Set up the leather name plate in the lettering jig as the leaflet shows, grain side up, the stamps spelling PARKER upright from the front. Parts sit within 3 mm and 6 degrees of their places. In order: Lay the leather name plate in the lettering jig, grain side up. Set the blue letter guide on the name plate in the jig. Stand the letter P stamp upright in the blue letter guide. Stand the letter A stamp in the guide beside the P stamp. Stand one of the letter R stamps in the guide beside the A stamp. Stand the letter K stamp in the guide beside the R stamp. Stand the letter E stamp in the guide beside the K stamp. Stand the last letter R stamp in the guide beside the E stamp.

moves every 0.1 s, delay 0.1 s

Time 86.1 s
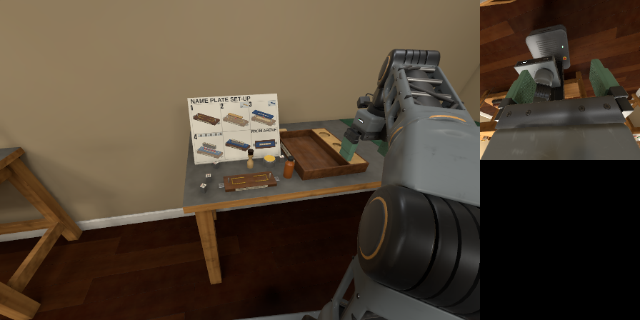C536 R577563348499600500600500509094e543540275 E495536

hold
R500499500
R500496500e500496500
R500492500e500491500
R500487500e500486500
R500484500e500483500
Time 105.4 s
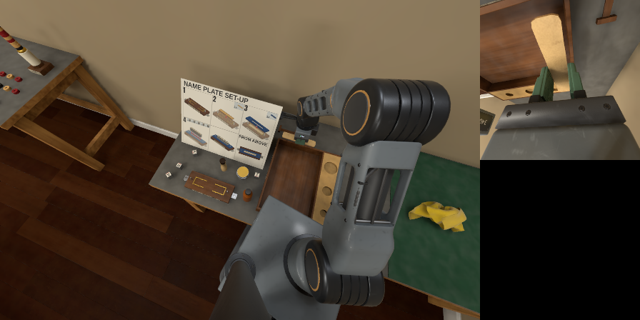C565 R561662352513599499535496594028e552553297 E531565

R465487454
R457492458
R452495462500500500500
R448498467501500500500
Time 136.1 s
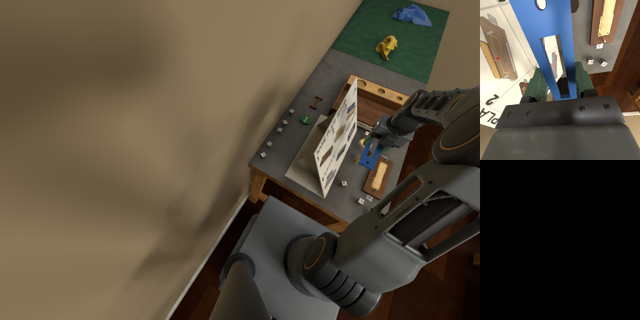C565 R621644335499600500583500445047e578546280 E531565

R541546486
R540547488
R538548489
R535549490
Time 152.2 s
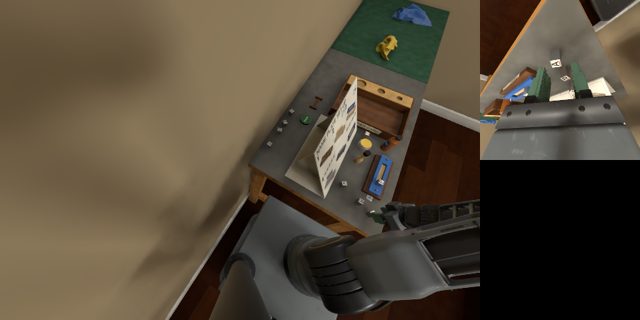C565 R632680281490597522409500459038e604555259 E531565

R501502500
R504508501
R506514502
R505518502
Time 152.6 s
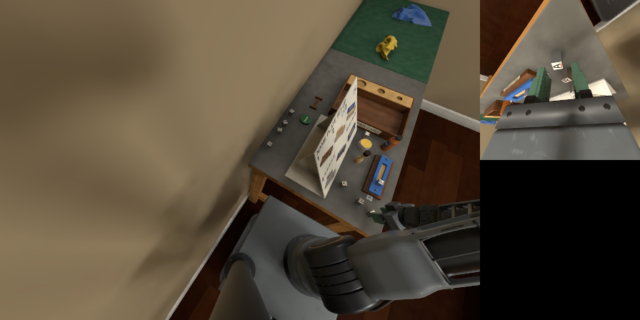C565 R633682281490597522409500459038e605556260 E531565

R501519501500500500474
R500516500
R500513500
R500507500
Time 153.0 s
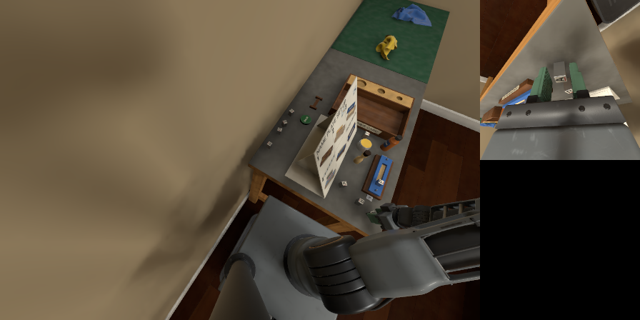C565 R634689282490597522409500459029e609562261 E531565

hold
hold
R501494501500498500500
R502487504499494499492
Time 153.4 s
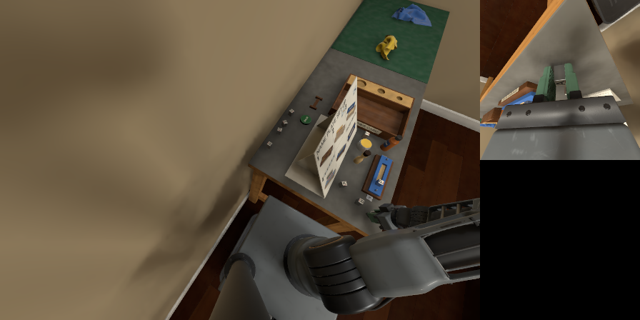C565 R634690282490597522409500459019e610563262 E531565

R506479510499485498500
R509475517499476497500
R512473521499469496500
R513473523499467496500
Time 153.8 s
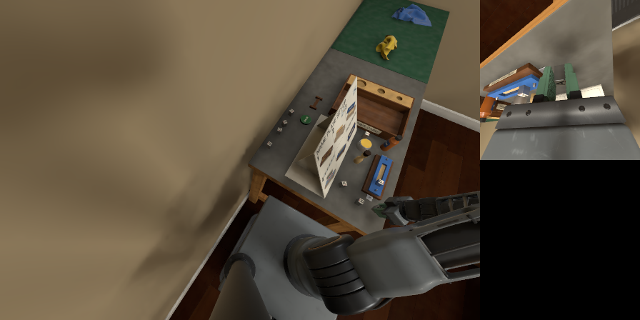C565 R637681287488598518423502436019e606559263 E531565

R514474525499466497500
R514475526499464498500
R514477527500464499500
R515480528500465500500
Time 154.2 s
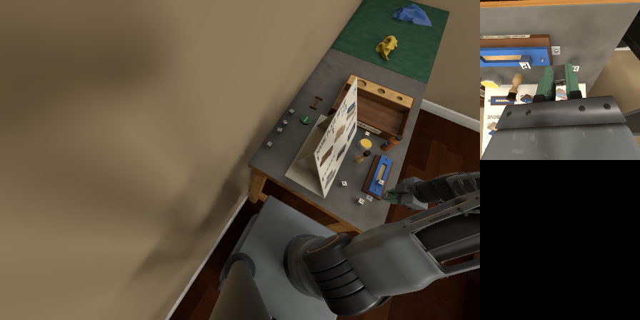C565 R642670297486599509465504406019e602556268 E531565

R515485530500466500500
R516490533500465501500
R516498534501465502500
R516506535501465503500
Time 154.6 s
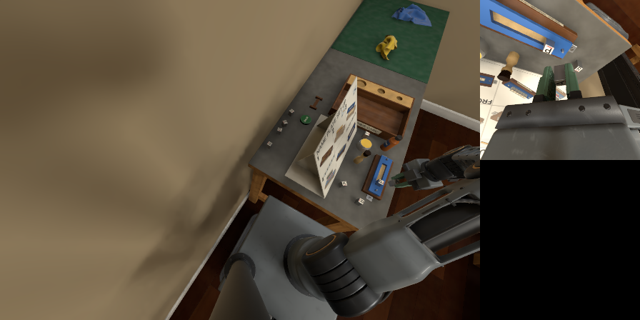C565 R649664310482598501516504401019e602560274 E531565

R514516532501465503500
R511524528501465504500
R506529518501466505500
R502530509502468505500
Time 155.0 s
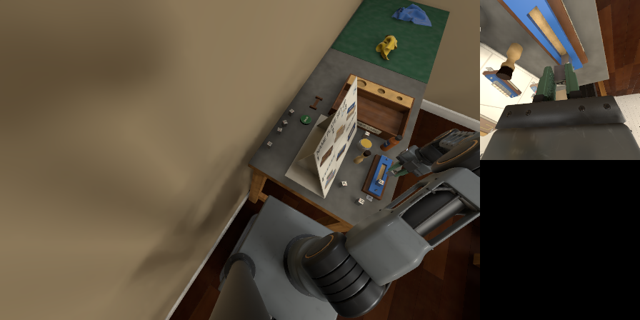C565 R654672323478597492562507422019e607575284 E531565

R499525502502476504500
R499518499501485503500
R499509499500493501500
hold
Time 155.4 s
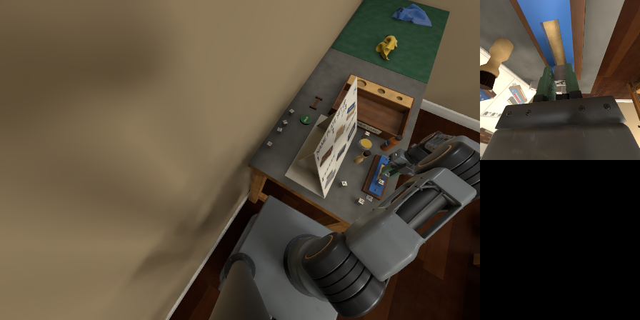C565 R654681324476596486582512445019e609587288 E531565

hold
hold
R498500496
R495500493
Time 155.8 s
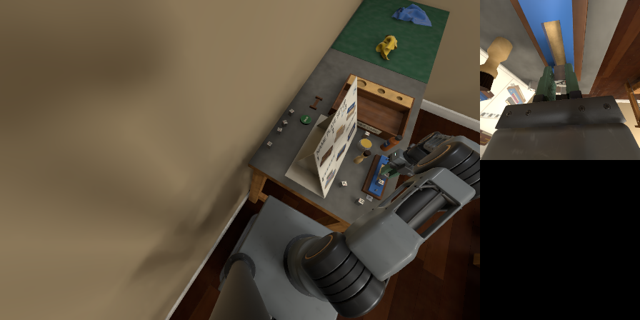C565 R654682324477596486583512445019e609587288 E531565

R494500492
R496501495
R498503497
R500503499
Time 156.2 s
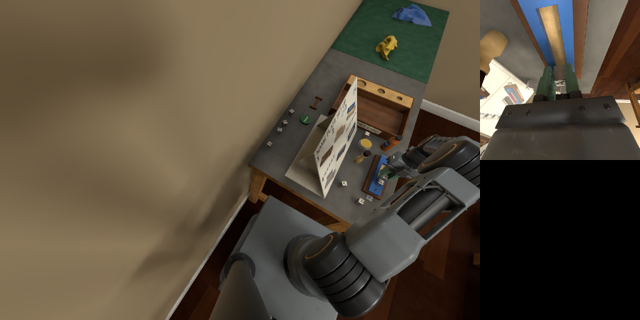C565 R652682321477596486583512445019e609584287 E531565

R501502499
R501502499
R500503499499500497500
R499503500497500494500
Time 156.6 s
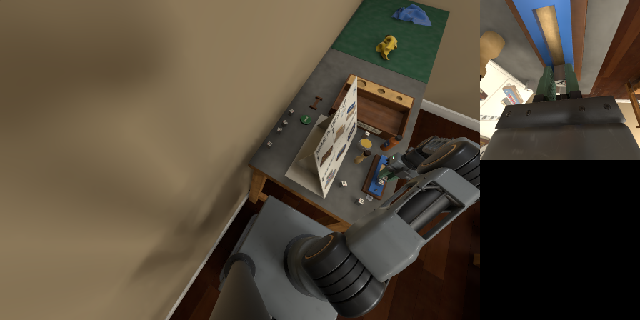C565 R652683321477596486583512445019e609585287 E531565

R497504500496500493500
R497504499496500494500
R498502500497500496500
hold
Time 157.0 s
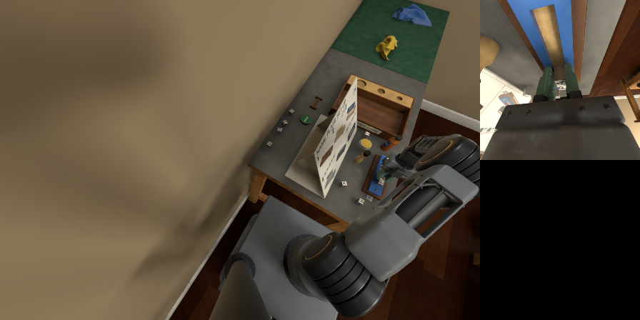C565 R651685320486597481583501445019e607584289 E531565

R500500500
hold
R500500500500500500513
hold
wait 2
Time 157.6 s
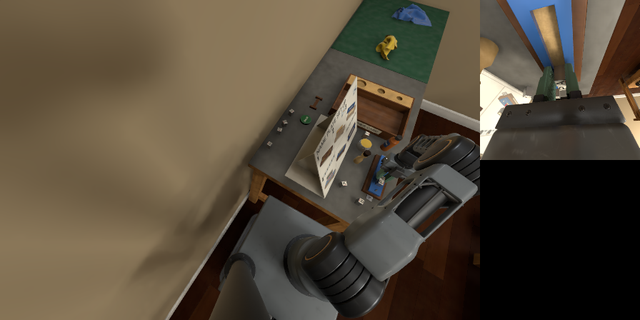C565 R651685321487597480583500445019e607583289 E531565

hold
hold
hold
hold
R500491500
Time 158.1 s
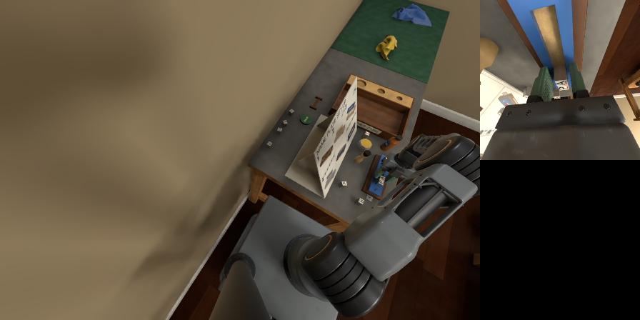C565 R651685321487597480583500445032e607583289 E531565

R499482500
R492477503
R483475506501500501506
R473468511
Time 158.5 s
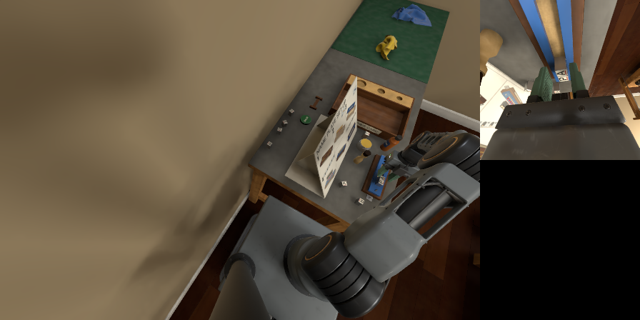C565 R650679321487597480583500445032e605579288 E531565

R465462514501501501500
R460458516502501501500
R458457517502501501500
R457457517502500502500
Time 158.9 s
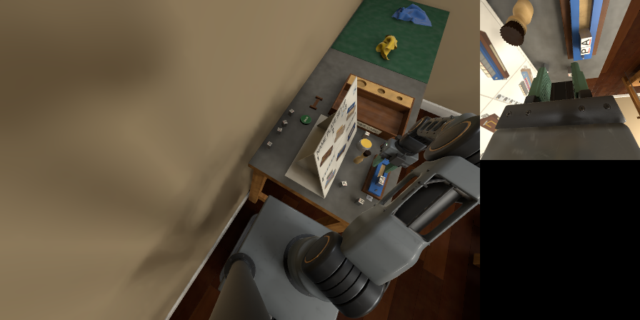C565 R636664326486597483583502444038e595564288 E531565

R456458517502500502500
R456460517502501502500
R455460518502501502500
R455462518502501502500
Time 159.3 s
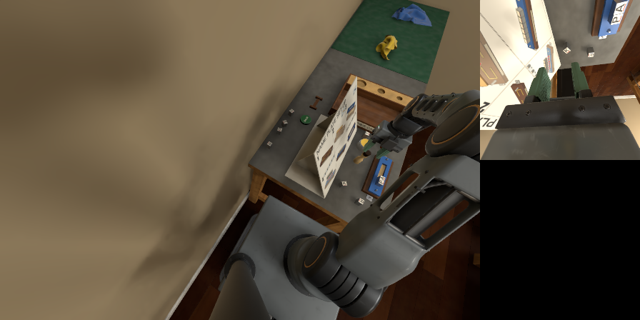C565 R618646334484598486583505444038e582552284 E531565

R454462519502501502500
R453464519503501502500
R451467519503501502500
R449471520503501503500
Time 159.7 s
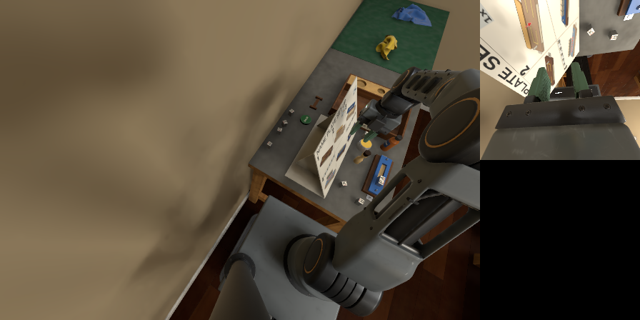C565 R598630341482598490582509443038e571544280 E531565

R447476521503501503500
R445488521504501503500
R443502521505501504500
R446520518505501504500
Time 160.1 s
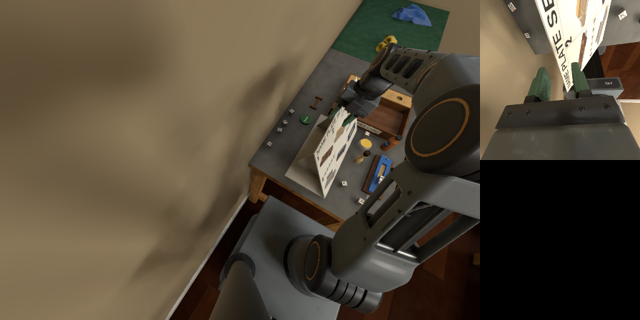C565 R576621349479598495581514443038e561540278 E531565

R453534515505501504500
R460545511505501504500
R466551508504501504500
R470554506504501503500
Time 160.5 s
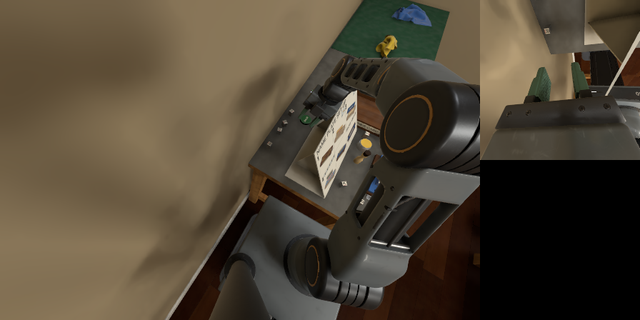C565 R555633356474596502579523443038e556542283 E531565

R471556506504501503500
R472556505503501503500
R474555504503501503500
R475554503503501503500
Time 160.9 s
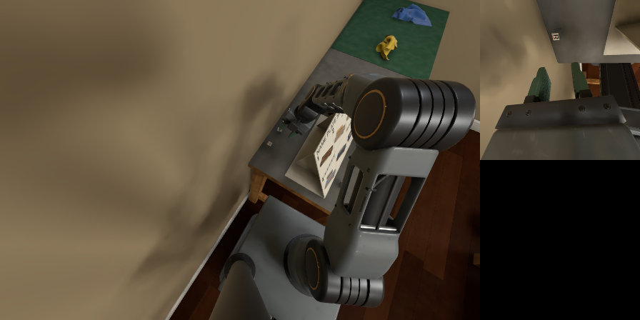C565 R543656359469595506577529443038e553550294 E531565

R478551503503501502500
R484539502
R491526501502500501500
R496512500
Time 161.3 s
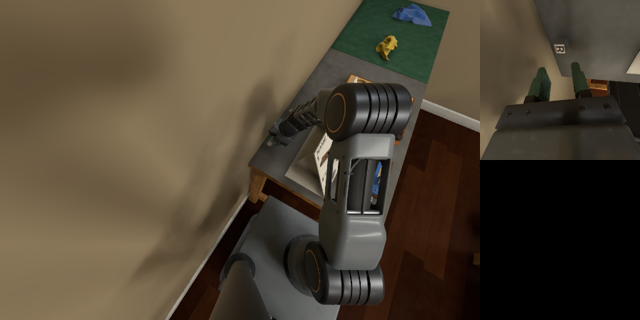C565 R533676360467594509575533443038e549562304 E531565

R499505500
hold
hold
R497506504
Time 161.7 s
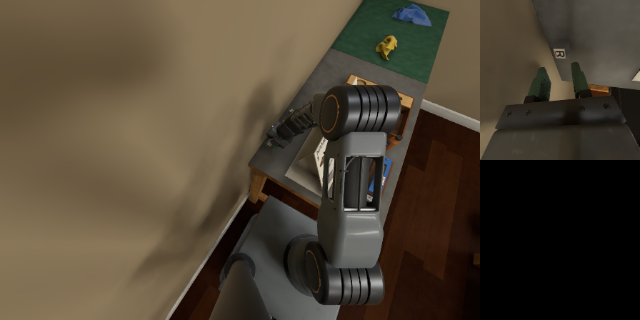C565 R532679360466593511575534444038e549564306 E531565

R494513507
R495519506
R498520502500500500474
R500517500
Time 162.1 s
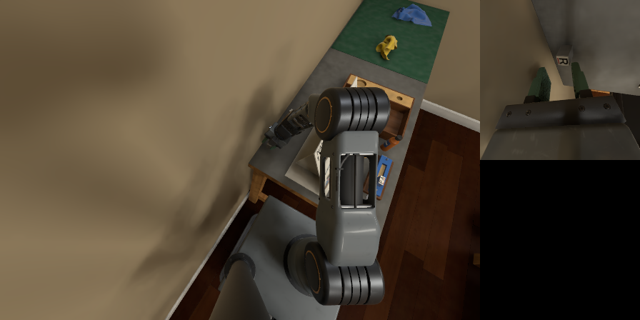C565 R531684362466593511575534443038e548568309 E531565

R500514499
R500507500
hold
hold
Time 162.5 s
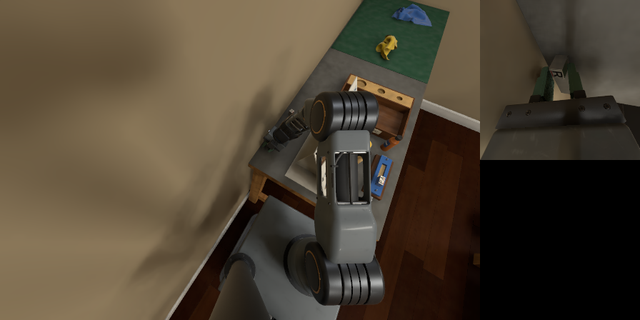C565 R530690362466593511575534443025e548572311 E531565

R500501500
hold
R500501500500500500492
R501500500
R502493500499501500500
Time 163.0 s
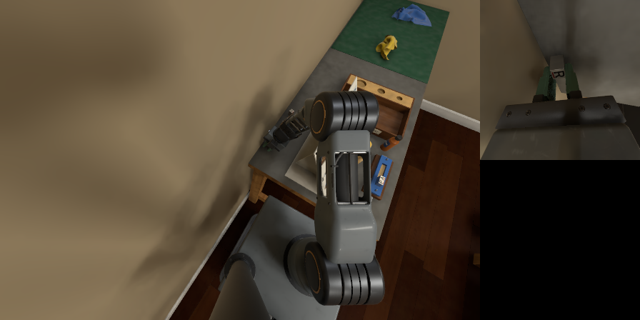C565 R530690362466593511575534444019e548572311 E531565

R503483500498504500500
R508470500497510500500
R514459500495515500500
R520450500494520501500
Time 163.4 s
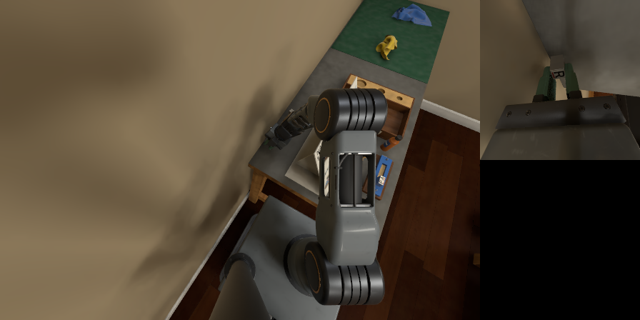C565 R532683362467594511571533438019e549567308 E531565

R523445500493524500500
R524443500492525500500
R526443501492525500500
R529444501492526501500
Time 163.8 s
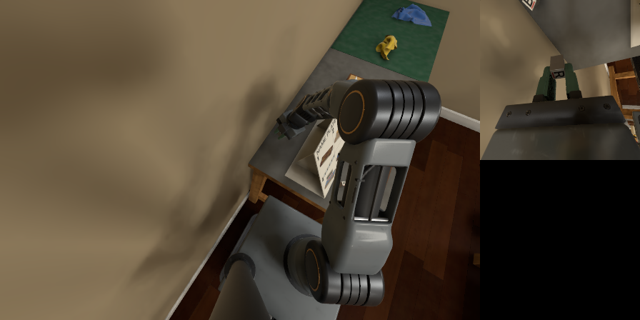C565 R541661362470595512547526415019e552553297 E531565

R531444500493528501500
R533446500493528500500
R535449500493529500500
R540452500492530500500
